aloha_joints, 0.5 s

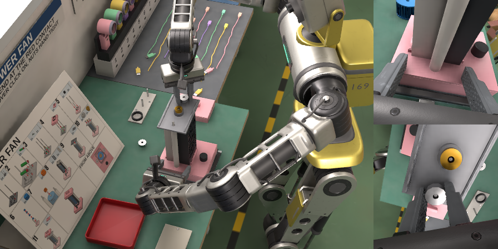R joints 97 23 -91 106 -83 90 -18, 384 -37 244, 0 0 -100, 98 18 0, 25. L joints 73 29 -119 62 -8 65 -124, 426 66 60, -35 -84 -41, -93 38 0, 73. Torso joints 462. Base. Camera 413 1163 1459, -2 -67 -74, -100 7 -4
[1.277, 0.511, -2.074, 1.078, -0.144, 1.141, -2.164, 0.66, 1.701, 0.402, -1.593, 1.849, -1.446, 1.568, -0.306, 0.22, 0.462, 0.000, 0.000, 0.000]

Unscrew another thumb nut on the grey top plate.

[1.276, 0.510, -2.078, 1.077, -0.150, 1.134, -2.165, 0.66, 1.672, 0.406, -1.560, 1.853, -1.466, 1.591, -1.412, 0.00, 0.461, 0.000, 0.000, 0.000]
